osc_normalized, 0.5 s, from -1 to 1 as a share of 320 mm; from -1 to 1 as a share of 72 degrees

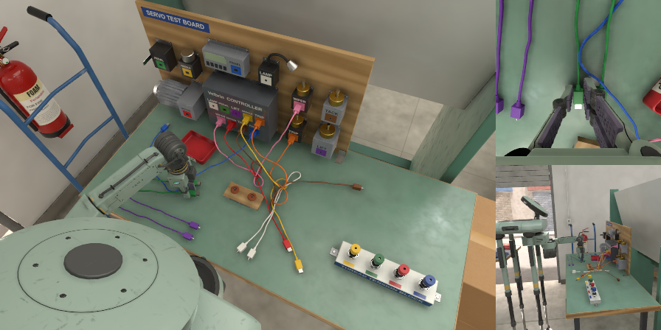R 534 271 24, 0 2 -100, 94 35 0, 17. Base. Camera 144 -228 1008, 48 30 -83, 45 -89 -6

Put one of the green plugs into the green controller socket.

[0.019, 0.000, 0.088, 0.000, 0.000, 0.021, 1.00, 0.000, 0.000, 0.000]
